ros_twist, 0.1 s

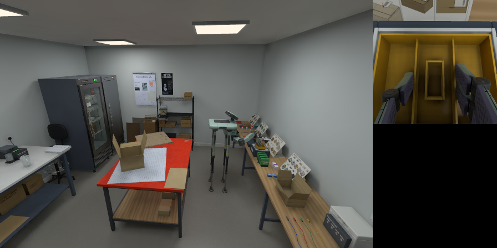R 635 -99 960, 51 -2 -86, -2 -100 0, 57. Base. Camera -387 -2792 2255, -8 94 -33, 100 8 0

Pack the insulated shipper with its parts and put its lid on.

twist: {linear: {x: -0.005, y: -0.003, z: -0.046}, angular: {x: 0.00, y: 0.00, z: 0.00}}
gripper: {position: 0.046}
cmd_vel: {linear: {x: 0.000, y: 0.000}, angular: {z: 0.00}}
